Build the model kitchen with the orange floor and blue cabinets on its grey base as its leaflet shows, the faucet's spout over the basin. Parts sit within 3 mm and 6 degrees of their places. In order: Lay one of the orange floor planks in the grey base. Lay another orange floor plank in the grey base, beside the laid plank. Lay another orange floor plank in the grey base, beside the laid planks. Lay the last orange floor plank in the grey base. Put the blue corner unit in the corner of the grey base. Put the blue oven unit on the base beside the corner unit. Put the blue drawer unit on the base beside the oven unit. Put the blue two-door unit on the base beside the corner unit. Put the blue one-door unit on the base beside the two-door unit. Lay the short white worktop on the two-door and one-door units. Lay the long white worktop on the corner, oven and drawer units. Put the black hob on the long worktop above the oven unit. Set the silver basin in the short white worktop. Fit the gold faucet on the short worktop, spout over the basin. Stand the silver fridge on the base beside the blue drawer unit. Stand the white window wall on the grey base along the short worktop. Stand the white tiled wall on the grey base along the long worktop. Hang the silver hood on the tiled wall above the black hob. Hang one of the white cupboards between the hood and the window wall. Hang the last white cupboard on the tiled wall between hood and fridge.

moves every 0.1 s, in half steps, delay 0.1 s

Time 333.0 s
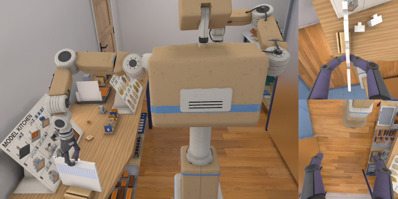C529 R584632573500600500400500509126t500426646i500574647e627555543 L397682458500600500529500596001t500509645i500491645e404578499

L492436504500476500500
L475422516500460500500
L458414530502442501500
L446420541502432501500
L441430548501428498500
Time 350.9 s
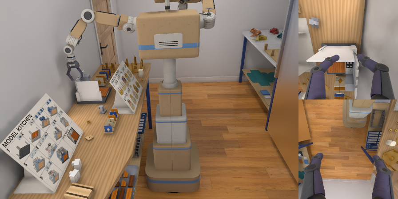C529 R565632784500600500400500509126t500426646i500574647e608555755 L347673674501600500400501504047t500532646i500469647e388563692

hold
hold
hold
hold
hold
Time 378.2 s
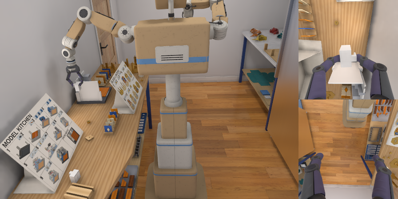C529 R565632712500600500400500509126t500426646i500574647e608555679 L357668640500600500400500503035t500526645i500475646e394556651

B536506501
B533505501
B531505501
B527505501
B524505501
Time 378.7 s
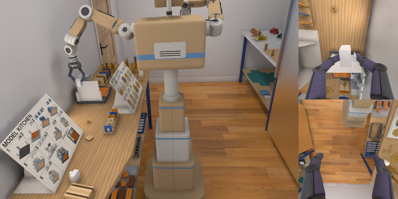C529 R563632730500600500400500509126t500426646i500574647e607555698 L355668657500600500400500502035t500526645i500474646e393556668

B520504501
B517503501
B513502500
B509501500
B505501500
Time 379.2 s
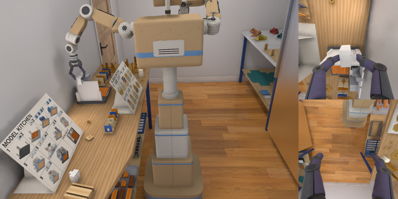C529 R562632740500600500400500509126t500426646i500574647e606555709 L354668666500600500400500502035t500526645i500474646e392556678

hold
hold
hold
hold
hold
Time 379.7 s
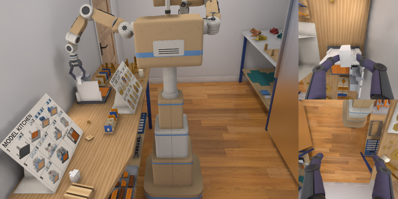C529 R562632740500600500400500509126t500426646i500574647e605555710 L354668666500600500400500502035t500526645i500474646e391556680

L497494526
L487492554500502500500
L475484582500506500500
L467482599500508503500
L461506590500506503500
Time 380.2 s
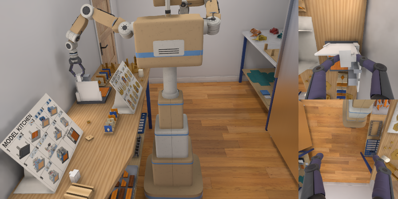C529 R562632740500600500400500509126t500426646i500574647e605555710 L350666680500600500400500505035t500526645i500474646e392556682

L461536564502504501500
L474550533
L489544507
L500526497
hold
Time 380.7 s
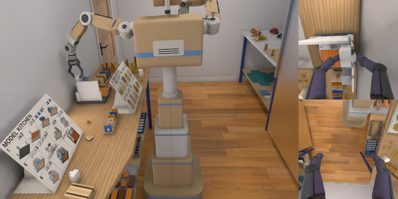C529 R562632740500600500400500509126t500426646i500574647e605555710 L343676692500600500400500507035t500526645i500474646e389566683

hold
L504496495
hold
hold
hold
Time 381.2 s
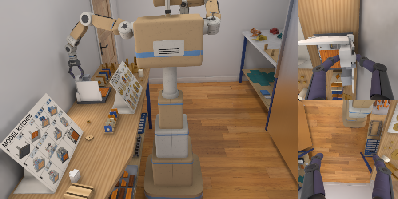C529 R562632740500600500400500509126t500426646i500574647e605555710 L343677692499600500400499508035t500526645i500474646e389567683

hold
hold
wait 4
L498500493
L495502491500500497500
L496506492
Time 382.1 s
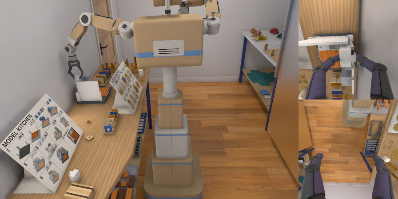C529 R562632740500600500400500509126t500426646i500574647e605555710 L343677691499600500400499507035t500526645i500474646e389568683

L499508494
L503510497
L504510498
L504508498
L503506497
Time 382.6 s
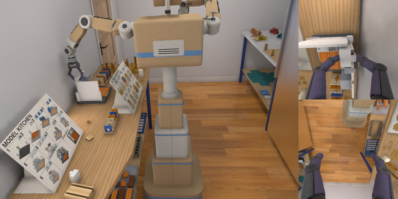C529 R562632740500600500400500509126t500426646i500574647e605555710 L342680691501600500400501508035t500526645i500474646e387571682

L503502497
hold
hold
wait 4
L503498497
hold
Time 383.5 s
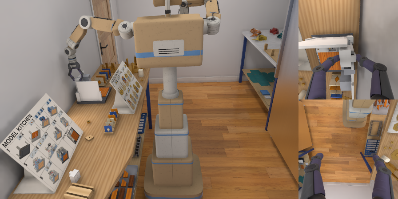C529 R562632740500600500400500509126t500426646i500574647e605555710 L342682691500600500400500508035t500526645i500474646e387572682

Lt500485495i500524492
hold
L503500497
L503504497
L504506495
L504506495
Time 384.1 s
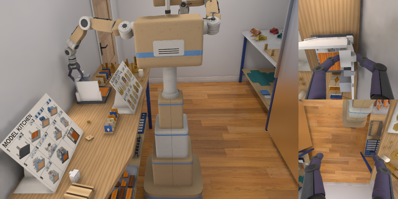C529 R562632740500600500400500509126t500426646i500574647e605555710 L342683691500600500400500507035t500526645i500474646e387573681

L504504495
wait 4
Lt500492498i500513497
Lt500501500i500501500
Lt500502500i500498500
Lt500504500i500496500
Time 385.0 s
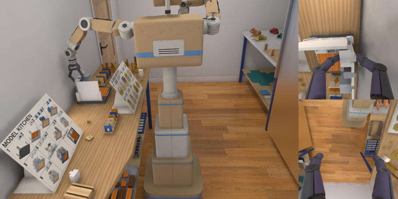C529 R562632740500600500400500509126t500426646i500574647e605555710 L342684691500600500400500508037t500527645i500473647e386574681

hold
hold
hold
Li500499500
L504484498t500501501
L504460498
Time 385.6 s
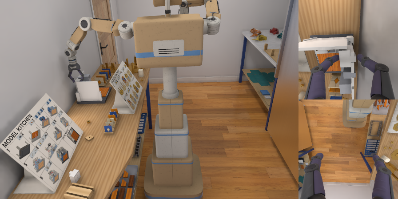C529 R562632740500600500400500509126t500426646i500574647e605555710 L342684691500600500400500507044t500530645i500470647e386574681

L509450489500502500500
L515458468500504500500
L528476443500512500500t500504500i500496500
L538490420498520499500
L543504409498524499500t500503500
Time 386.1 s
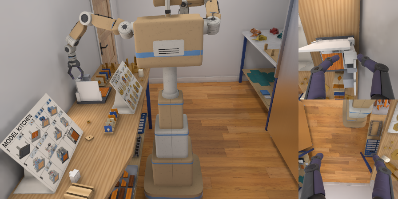C529 R562632740500600500400500509126t500426646i500574647e605555710 L345676685500600500401500511047t500532646i500469647e389565681

L541518410500524500500
L533528424500520500500e491522492
L523526446500514500500
L513516472
hold
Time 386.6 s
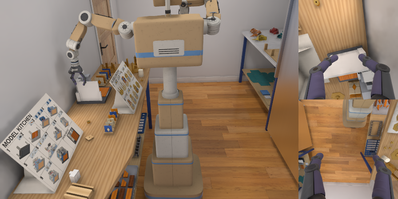C529 R562632740500600500400500509126t500426646i500574647e605555710 L353681666500600500404500529053t500535646i500466647e387566679

hold
hold
L503496497
hold
B497499500
B490498500
